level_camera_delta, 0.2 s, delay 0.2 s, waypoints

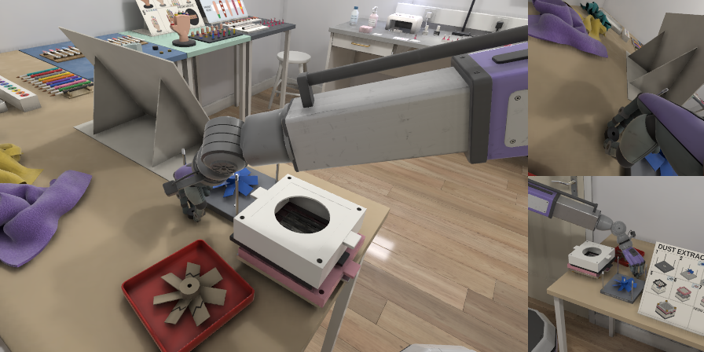R -122 440 487, 0 100 0, -60 0 80, 17, tips 15 30 122, 25 61 123, 6 61 123, -8 28 68, -16 30 59. Base. Camera 1216, 3 58 81, 100 -5 0

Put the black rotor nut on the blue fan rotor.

R500494500500500500486t502520492i497490497m499490496r500500496l500502498
